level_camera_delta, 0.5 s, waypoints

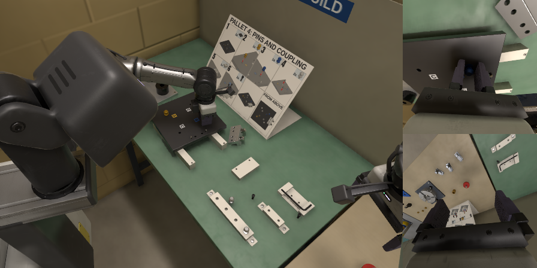R 316 502 228, 0 100 0, -26 0 96, 94. L 12 785 734, 0 100 0, 27 0 -96, 23. Base. Camera 847, 0 77 64, 100 0 0

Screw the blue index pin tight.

R500500500 L500499501500415500500 B500500500
